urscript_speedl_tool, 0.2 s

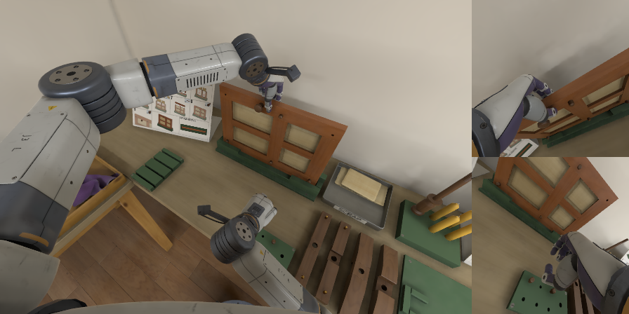R 65 589 266, 14 97 20, 54 -25 80, 11, tips 17 29 106, 18 66 108, 7 44 74, -10 40 66, -22 39 60. L 115 386 534, 10 100 1, -54 6 -84, 19, tips 12 -33 125, 23 -66 128, 4 -66 129, -10 -40 66, -22 -39 59. Base. Head 4 50. Camera 697, 0 77 64, 100 0 0

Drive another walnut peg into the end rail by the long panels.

speedl(in_tool([-0.021, -0.080, 0.138, 0.67, 0.01, 0.00]), a=5) # right
rq_move(225) # right
set_thumb([0.000, 0.000, 0.000]) # right
set_index([0.000, 0.000, 0.000]) # right
set_middle([0.000, 0.000, 0.000]) # right
set_ring([0.000, 0.000, 0.000]) # right
set_little([0.000, 0.000, 0.000]) # right
speedl(in_tool([0.000, 0.000, 0.000, 0.00, 0.00, 0.00]), a=5) # left
rq_move(246) # left
set_thumb([0.000, 0.000, 0.000]) # left
set_index([0.000, 0.000, 0.000]) # left
set_middle([0.000, 0.000, 0.000]) # left
set_ring([0.000, 0.000, 0.000]) # left
set_little([0.000, 0.000, 0.000]) # left
set_base([0.000, 0.000, 0.00])
set_head([0.00, 0.00])
